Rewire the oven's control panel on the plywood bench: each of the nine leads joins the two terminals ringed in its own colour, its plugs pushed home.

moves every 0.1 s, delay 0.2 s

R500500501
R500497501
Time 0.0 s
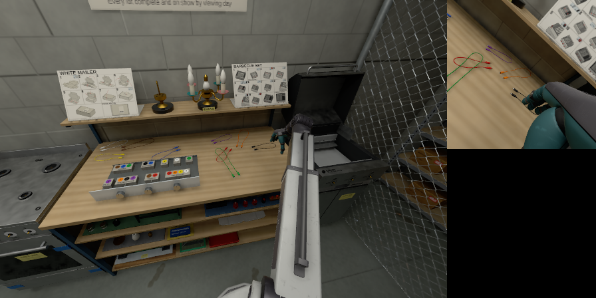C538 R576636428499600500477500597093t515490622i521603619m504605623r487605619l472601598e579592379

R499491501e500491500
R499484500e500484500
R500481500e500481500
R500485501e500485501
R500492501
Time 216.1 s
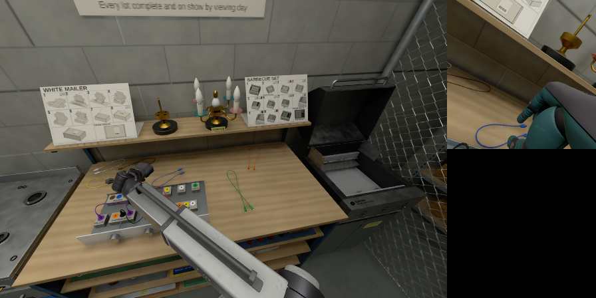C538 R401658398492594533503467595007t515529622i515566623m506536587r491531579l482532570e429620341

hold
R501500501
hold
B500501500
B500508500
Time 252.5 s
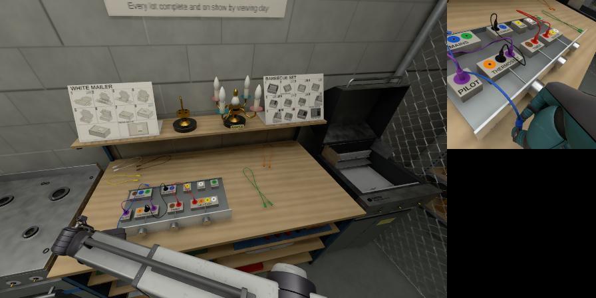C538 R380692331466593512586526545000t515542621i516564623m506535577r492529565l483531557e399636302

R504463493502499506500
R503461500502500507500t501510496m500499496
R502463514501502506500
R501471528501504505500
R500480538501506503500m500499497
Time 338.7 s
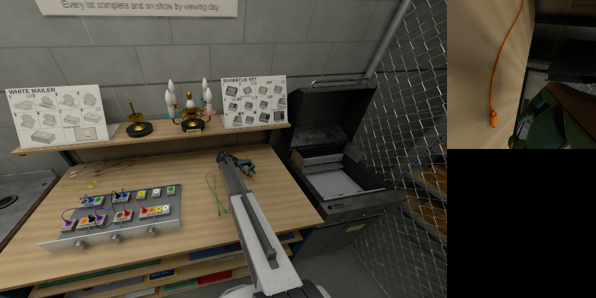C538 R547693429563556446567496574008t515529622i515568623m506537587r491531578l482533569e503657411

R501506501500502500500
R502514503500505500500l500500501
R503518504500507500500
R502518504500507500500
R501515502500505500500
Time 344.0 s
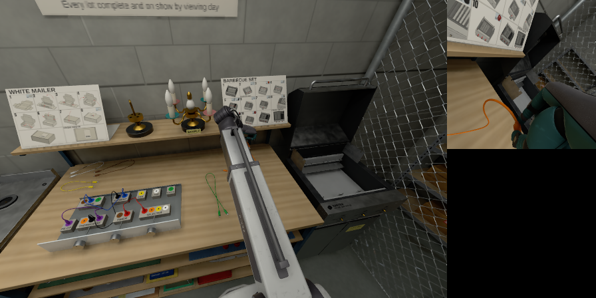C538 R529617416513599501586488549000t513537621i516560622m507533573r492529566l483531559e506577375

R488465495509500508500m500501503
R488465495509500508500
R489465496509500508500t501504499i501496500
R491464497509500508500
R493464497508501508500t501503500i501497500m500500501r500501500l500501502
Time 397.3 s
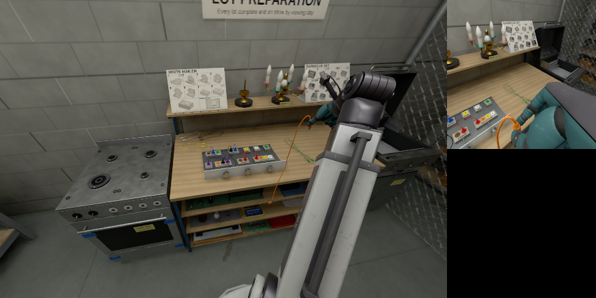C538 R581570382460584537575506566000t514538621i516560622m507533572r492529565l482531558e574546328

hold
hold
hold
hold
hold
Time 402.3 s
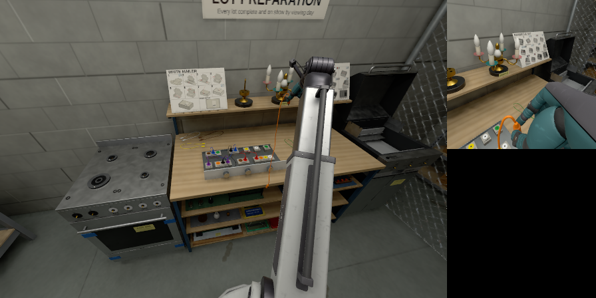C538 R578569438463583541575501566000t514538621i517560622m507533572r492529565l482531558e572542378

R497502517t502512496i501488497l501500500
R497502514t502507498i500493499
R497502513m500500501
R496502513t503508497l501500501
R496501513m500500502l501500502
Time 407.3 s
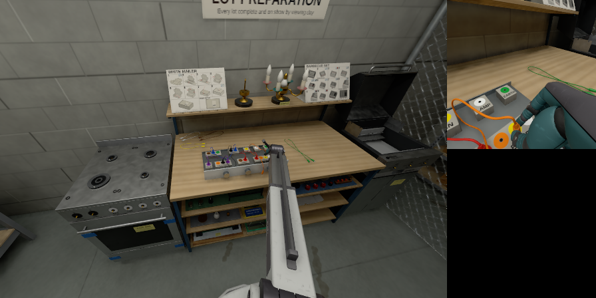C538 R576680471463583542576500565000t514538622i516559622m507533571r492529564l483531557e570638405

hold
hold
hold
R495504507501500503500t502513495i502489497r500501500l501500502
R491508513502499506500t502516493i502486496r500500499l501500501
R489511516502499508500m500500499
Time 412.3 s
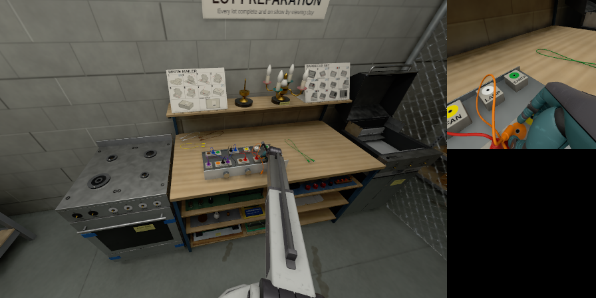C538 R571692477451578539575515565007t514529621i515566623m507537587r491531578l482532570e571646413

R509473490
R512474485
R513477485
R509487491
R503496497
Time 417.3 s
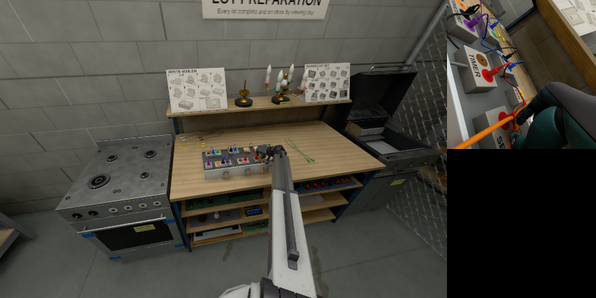C538 R567691476505592540435473571000t515535622i516563622m507537587r491531578l482532570e579647415

Rt500505500
Rt500505500i500498500
Rt500505499i501496499
Rt500506499i501495499
Rt500501499i500497500
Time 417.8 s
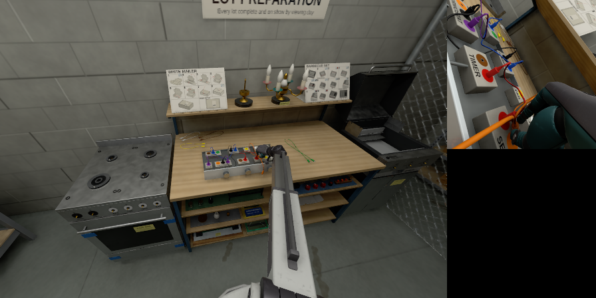C538 R567691476505592540435473571000t515539623i515564622m507537587r491531578l482532570e579647415

Rt501504498i500501500m500499499r500500499
Rt501508497i500498500m500498496r500499496l501500497
Rt501510496i501496499l502499496
Ri501495499m500498496r500499496
R499498500t501509497i501495499m500498496r500499496l501499496
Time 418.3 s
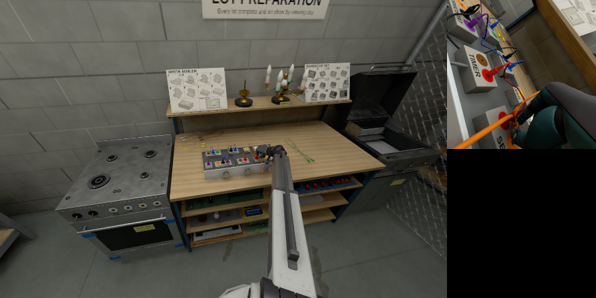C538 R567691476505592540435473571000t515541622i516563622m507537586r491531577l482532569e579647415

R499496500m500498496r500499496l501499496
R500494501t501509497m500498496r500499496
R500493501i501494499m500498496r500499496l501500497
R500492500m500498496r500499496l501500497
R500492500t500505499i499500500m500499496r500499496
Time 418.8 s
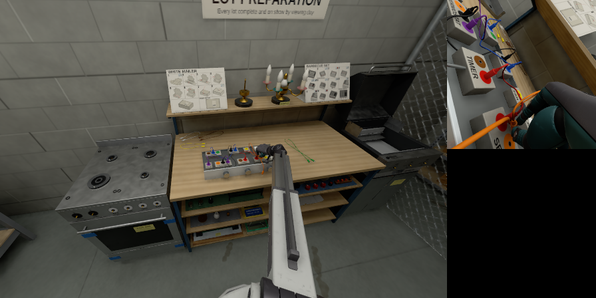C538 R567689476505592540435473571000t516543621i516561622m506536582r492529572l483530563e579646415

Rt500505499i500499500m500499496r500500497l500501500
Rt499506498i500497499m501499496
Rt498498501i500498499m500500506r500503509l499502511
Ri501496499m500500507
Ri500503501
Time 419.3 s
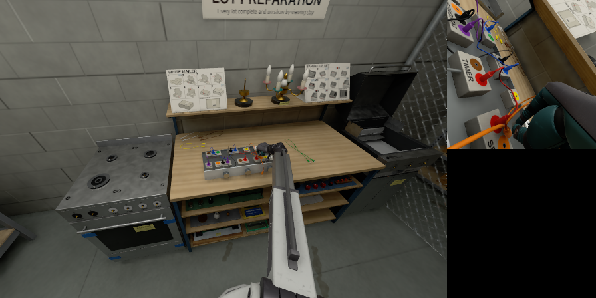C538 R567687476505592540435473571000t516545621i516558621m506536581r492529570l483531562e579644415

Rt499501500i499507502
Ri499505501
R499491500t499493499i500501500m500500502
R499476499500501501500t499490499i500501500
R495461494497505503500t499488499i499504500m500500502
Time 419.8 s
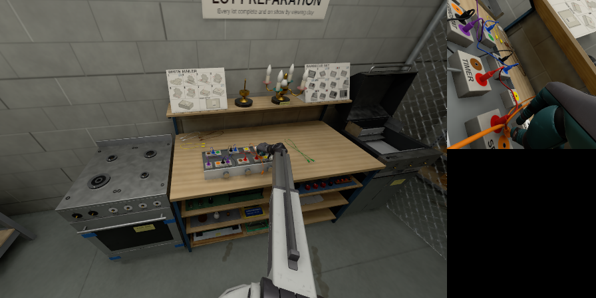C538 R567686476505592540435473571000t516541623i516562622m506536585r492531578l482532570e579642415

R489448485494511507500
R485445477492516510500
R484451473490520512500
R485460472490522513500
R486467473490524514500
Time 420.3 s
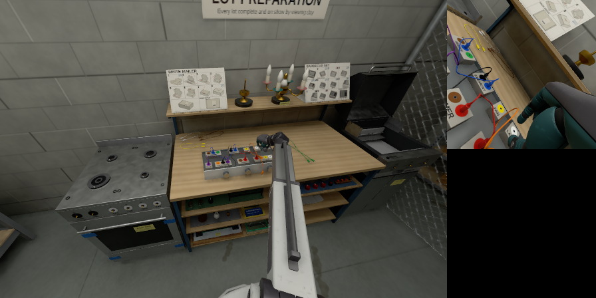C538 R562663468501595530452473584006t515529622i515565622m506536587r492531578l482532570e573624409

R488475473490526514500
R490482475491527514500
R493489476492528514500
R495494477493529514500
R497501479494530513500
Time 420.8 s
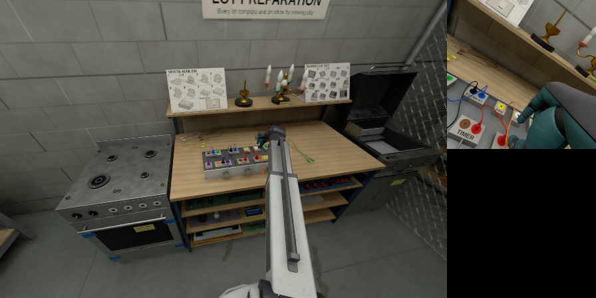C538 R555649453486598516502484599007t515529622i515566622m506536587r492531578l482532570e562608395

R499507481495531512500
R502512483496532512500
R503517484497533511500
R506522484498533510500
R507525485500533509500
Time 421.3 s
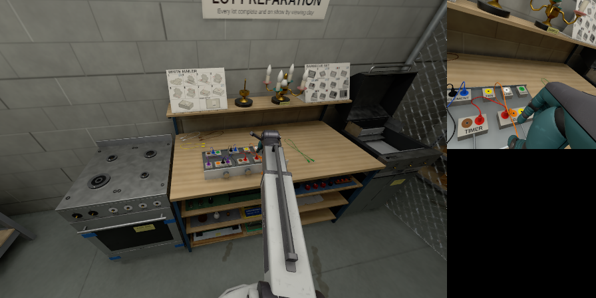C538 R554651442473594519558500582007t515529622i515566622m506536587r492531578l482532570e553607384

R509529485501534508500
R510534485503534506500
R511537484504533504500
R512540483505533503500
R512542484506530501500
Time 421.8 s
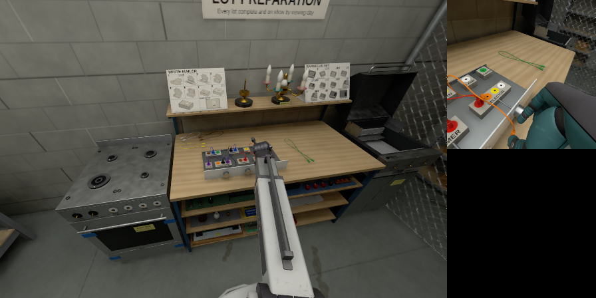C538 R559666434477589538594510534007t515529622i515566622m506536587r492531578l482532570e545618378

R510544485505525500500
R507541489503517500500
R504533494501508500500
R501521498500503500500
R500509500
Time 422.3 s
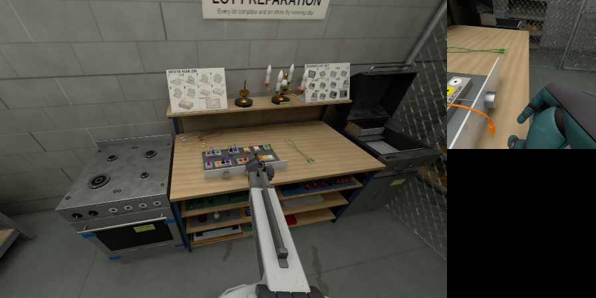C538 R565689426495585552599511491007t515529622i515566622m506536587r492531578l482532570e539641375

R500502501
hold
hold
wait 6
R500504508
R501508515500501500500
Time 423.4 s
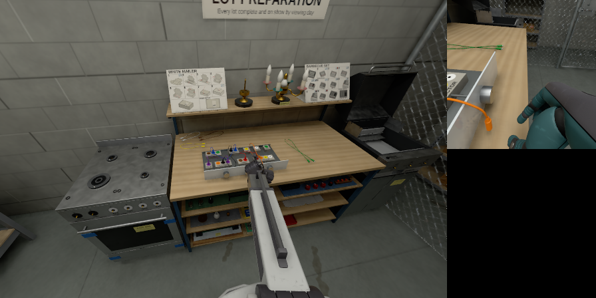C538 R565691426496585552599511490007t515529622i515566622m506536587r492531578l482532570e539643376

R501510518499502501500
R501510517499502501500
R501509517500502501500
R501508516500502500500
R501506514
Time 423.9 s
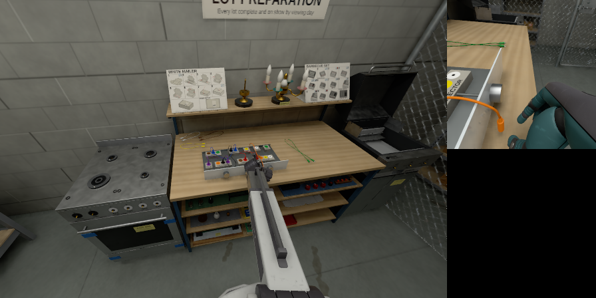C538 R566696435496585552598512487007t515529622i515566622m506536587r492531578l482532570e539646385

R501503511
R502500508
R501500507
R501500505
hold
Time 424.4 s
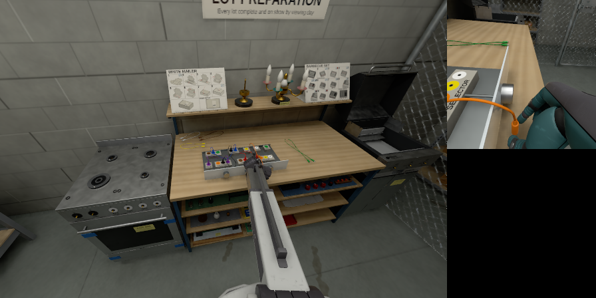C538 R566697440497586552598512486007t515529622i515566622m506536587r492531578l482532570e539648391

R500500501
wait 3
Rt500502501i500504501
Rt500505500i500502500
Rt500505500i500499500
Rt500505500i500496500
Rt500504500i500499500
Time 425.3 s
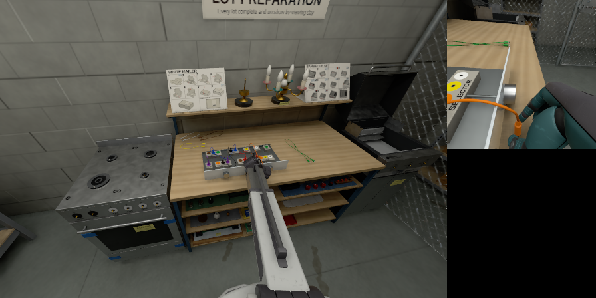C538 R566697441497586552598512486005t515532622i515568623m506536587r492531578l482532570e539648391

Rt500504500i500499500
Rt500504500i501497500
Rt500504500i501496499
Rt499504500i500498500
Rt499502500i499503500
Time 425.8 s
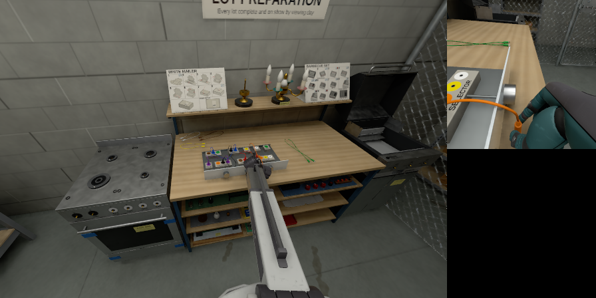C538 R566697441497586552598512486000t515538622i516564622m506536587r492531578l482532570e539648391

Rt500503498i500499500m500500499
Rt501507496i501493499m500499496r500499496l501500497
Rt501512495i502487497m500498496l501499496
Rm500498496r500499496l502499496
Rm501498496r500499496l502499496
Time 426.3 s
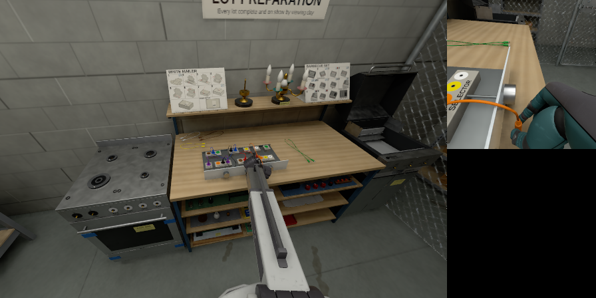C538 R566697441497586552598512486000t515540621i516564622m506536586r492531578l482532570e539648391

R500499501t501512496m501498496r500499496l501500496
R500497501m501498496r500499496l501499496
R500495500m500499496r500499496l501499496
R500493500m500499496r500499496l501500496
R501492501
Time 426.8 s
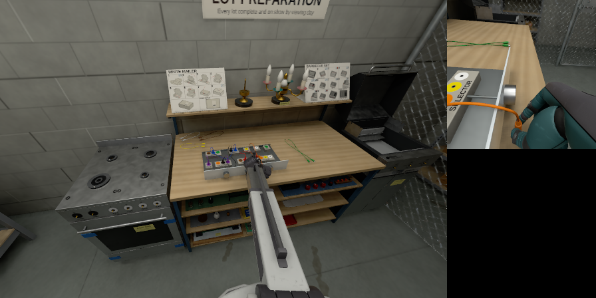C538 R566697441497586552598512486000t515540622i516562622m507534582r492530572l484531563e539647391

R501492501m500499496r500499496
Rm500499496r500499496l500500498
hold
Rm500499496r500500497
Rm500499496
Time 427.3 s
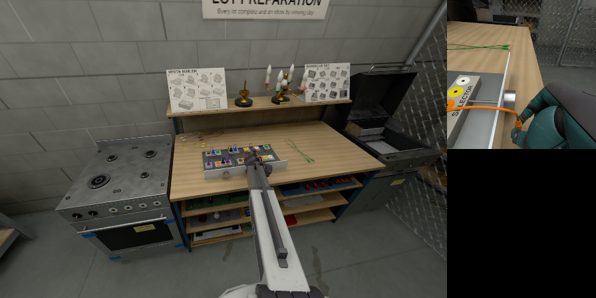C538 R567693441497586552598512486000t515541622i516563622m507534578r492528567l484531558e540644391

R500497500
R500488497501500501500m500499496r499501498
R501478494503499501500
R502467492503498500500
R503459494503497500500
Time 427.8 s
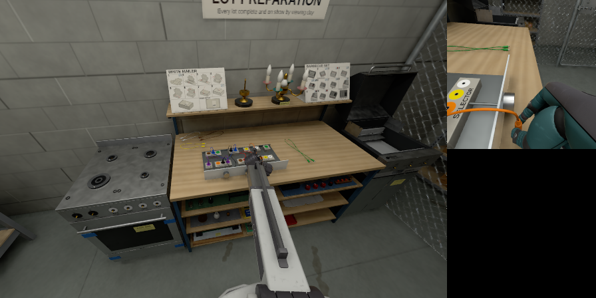C538 R567690440496585553598513486000t515541622i516563622m507533572r492528565l484531556e540642390

R503457498503496500500
R502457505503495500500
R501459514502495500500
R501462521502495500500
R501464525502495500500
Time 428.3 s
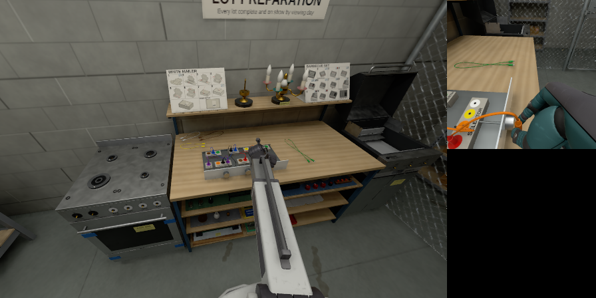C538 R568665440492582557599514495000t515541622i516563622m507533571r492529565l483531556e543622386

R501464527502495500500
R501464528502494500500
R501465527502494499500
R501466527502495499500
R501465527502495499500
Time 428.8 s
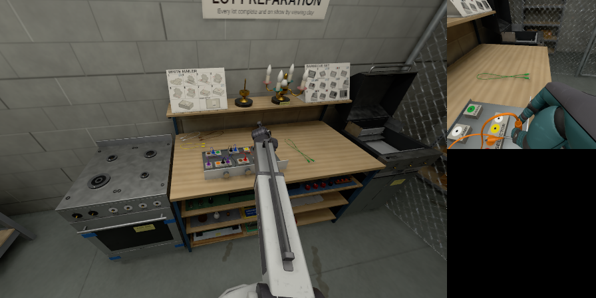C538 R568646454486580558599513506000t515541622i516563622m507533571r492529565l483531556e545607396

R501465528502494499500
R501465527502495499500
R501464527502496499500
R501464525503497499500
R501461520504498500500
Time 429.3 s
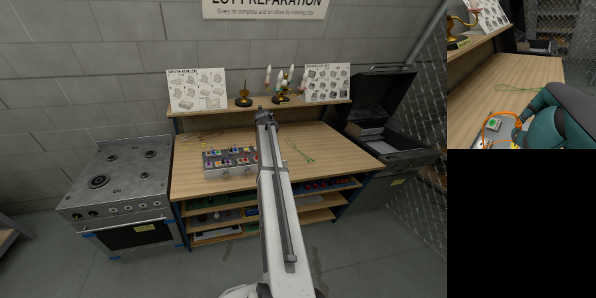C538 R568629467482579559598511514000t515541622i516563622m507533571r492529565l483531556e547594406

R501459513505499500500
R501458504506500499500
R501457497507500499500
R502458492507500500500
R502457490506500500500t502511496m500500499r500500498
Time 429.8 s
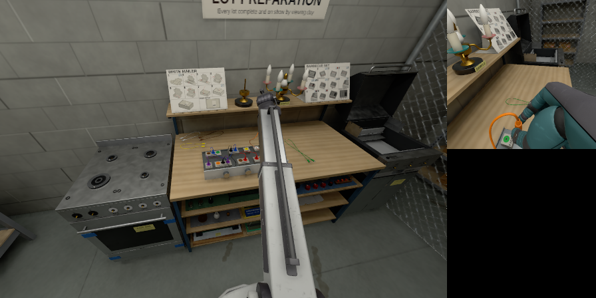C538 R568604474482574565598509518000t515541622i516563622m507533571r492529565l483531556e549575410

R502457491506500499500
R501457494506500499500
R501457496506501500500
R501456498506501500500
R500456500506500499500
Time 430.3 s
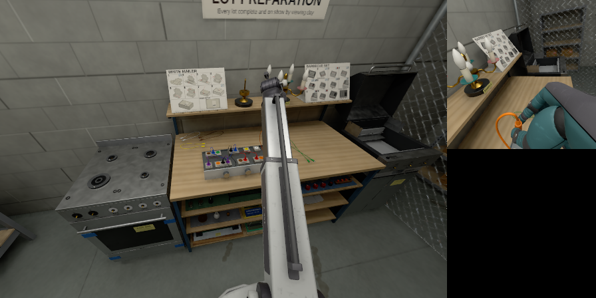C538 R569581470482566573598506518000t515541622i516563622m507533571r492529565l483531556e549558404

R500456500506500499500
R500456500506500500500
R500457500506500500500
R500457501505500499500
R500457500505500499500
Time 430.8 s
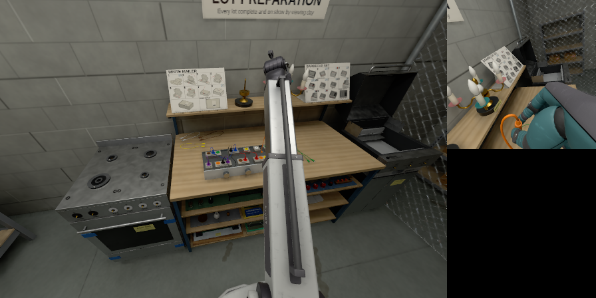C538 R570556470483558580598504518000t515541622i516563622m507533571r492529565l483531556e549541402

R500460500505500500500
R500465500505500500500
R500472501504500499500
R500478501
R500484501502500500500
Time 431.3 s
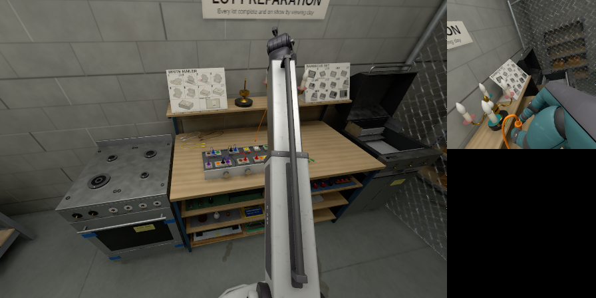C538 R570537470484552584598501518000t515541622i516563622m507533571r492529565l483531556e549529401

R500489500
hold
R500499501
hold
hold
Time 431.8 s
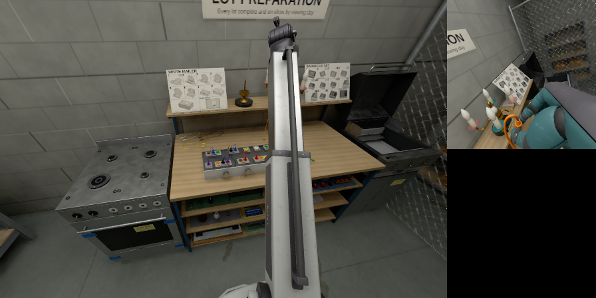C538 R570531470484550585598501518000t515541622i516563622m507533571r492529565l483531556e549523400

hold
hold
hold
hold
hold
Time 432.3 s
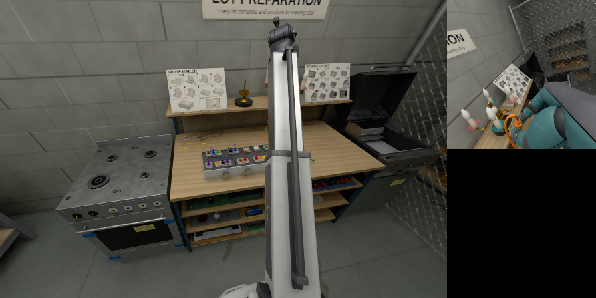C538 R570531470484550585598501518000t515541622i516563622m507533571r492529565l483531556e549523401

hold
hold
hold
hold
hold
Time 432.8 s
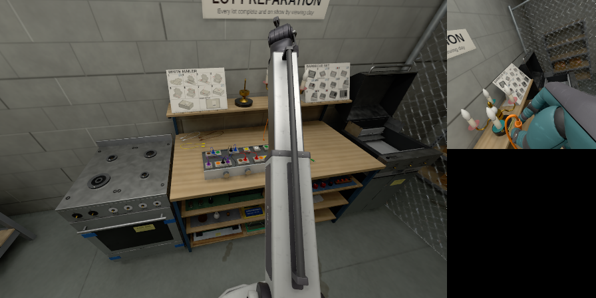C538 R570531470484550585598501518000t515541622i516563622m507533571r492529565l483531556e549523401

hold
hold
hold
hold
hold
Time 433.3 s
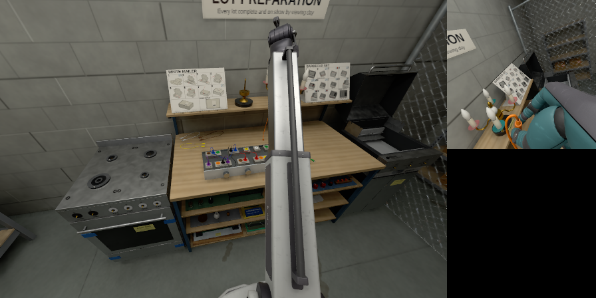C538 R570531470484550585598501518000t515541622i516563622m507533571r492529565l483531556e549523401

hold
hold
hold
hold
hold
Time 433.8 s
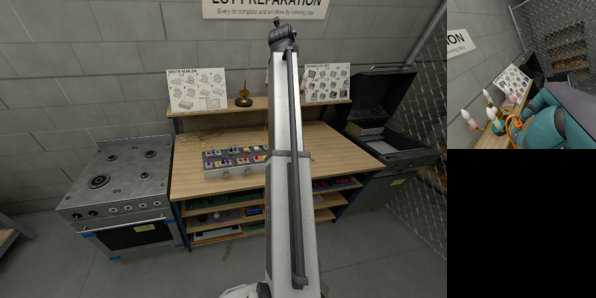C538 R570531470484550585598501518000t515541622i516563622m507533571r492529565l483531556e549523401

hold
R501500491499499499500
R501499481498498499500
R502498474498498499500
R503498470497497498500
R503499468496497498500
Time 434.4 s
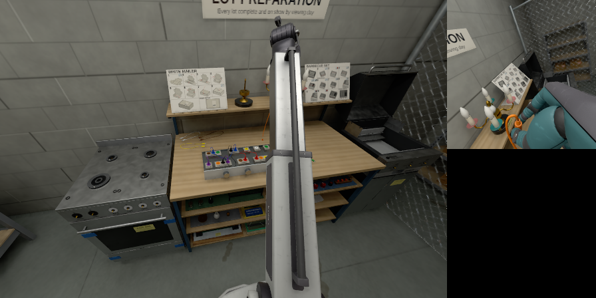C538 R570531465483552584598500520000t515541622i516563622m507533571r492529565l483531556e549522397

R503501469496497498500t503511495
R503508468495496497500
R502516467492495497500
R501525468490494497500
R500530470489493496500
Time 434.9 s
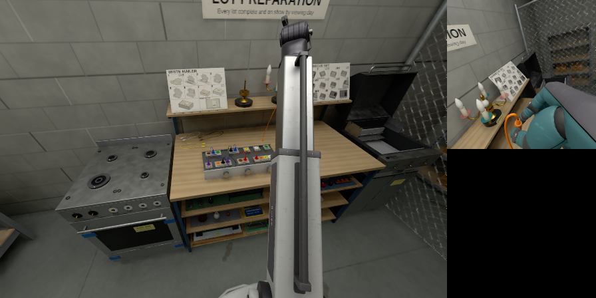C538 R571534445480560577596497528000t516541621i516563622m507533570r492529565l483531556e553523378

R500529470489493496500
R499523469491493497500
R499515470493494498500
R499512472494494498500
R499516478493494498500
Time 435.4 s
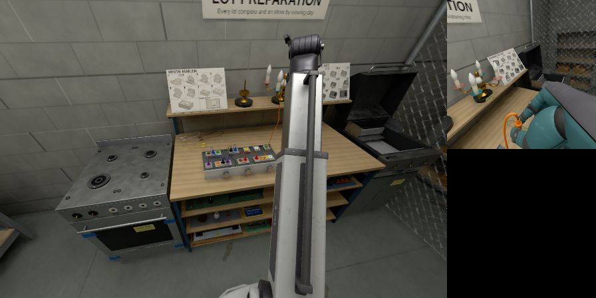C538 R571547427475573564592496540000t516541621i516563622m507533570r492529565l483531556e556530364

R499522485492494498500
R499524492492495499500
R499523496493496499500t500511496
R499514499496497499500
hold
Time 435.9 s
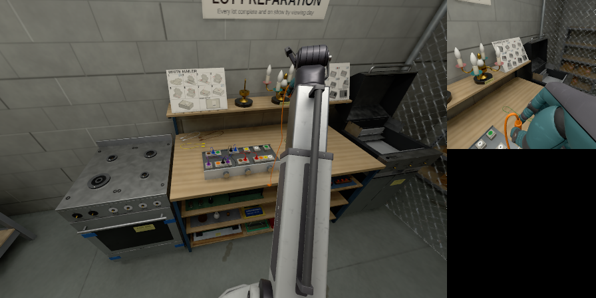C538 R570557419472581552588499548000t516541621i516563622m507533570r492529565l483531556e557535358

R500501501
hold
hold
hold
R500500502
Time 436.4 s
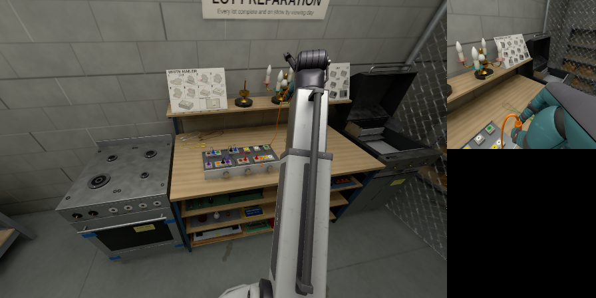C538 R570560418472582550587499550000t515541622i516563622m507533570r492529565l483531556e558537358

hold
hold
hold
R499504506
R499508512t501509496i501491498
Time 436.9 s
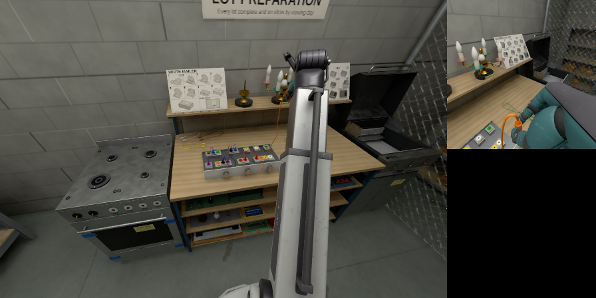C538 R570560418472582550587499550000t515541622i516563622m507533570r492529565l483531556e558537359

R500513521t501508496i501492498
R502516529t501508497
R501518538t501507497i501493498
R499517542i501493499
R497512535l500500502
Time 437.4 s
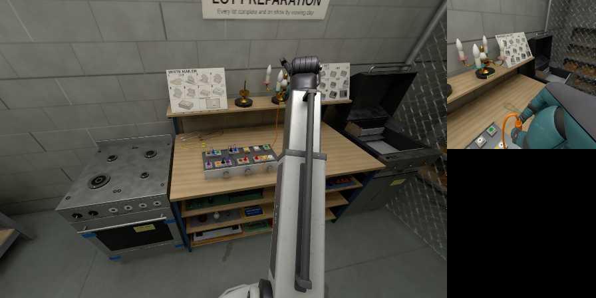C538 R571566428472582550587500550000t515541621i516563622m507533570r492529565l483531556e558541366

R497506526m500500501
R497503519
R497502516
R497502514t501507498i501494499m500500501r500501499
R498502514
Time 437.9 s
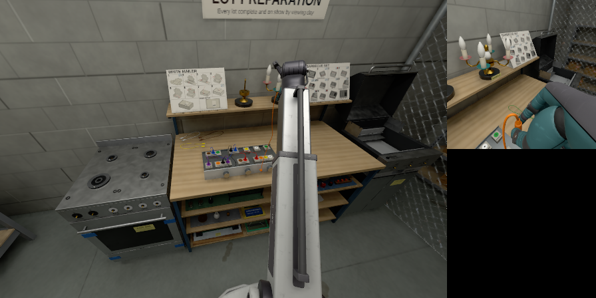C538 R569571443472582550587500550000t515540621i516563622m507533571r492529565l483530557e557545381

R498502514l501500502
R497502514
R497502514
R497502514
R497501515
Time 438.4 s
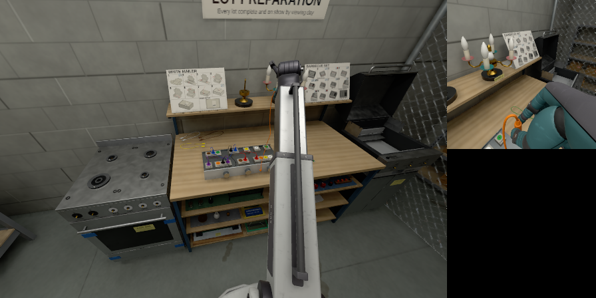C538 R567572451472582550587500550000t515540622i516563622m507533572r492529565l483530558e556545389

R497501515
R497502514
R497502514
R498502515
R498502516
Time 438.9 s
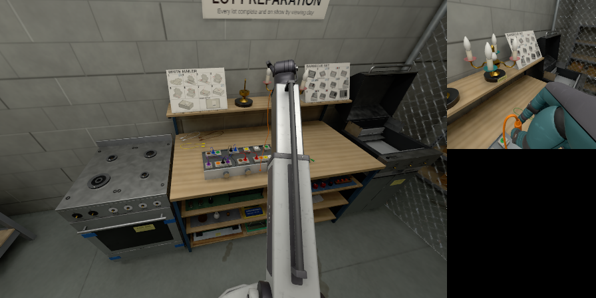C538 R566573458472582550587500550000t515540622i516563622m507533572r492529565l483530558e555546394

R497502517
R496503520
R494505527
R493507534
R491514541
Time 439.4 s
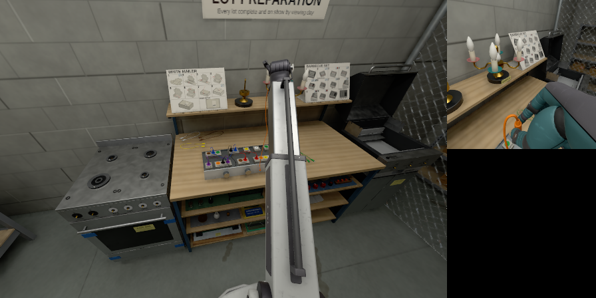C538 R564574467472582550587500550000t515540622i516563622m507533572r492529565l483530558e553546403

R490523545
R489533542500499500500
R488542534
R489548526500500500500
R491551520
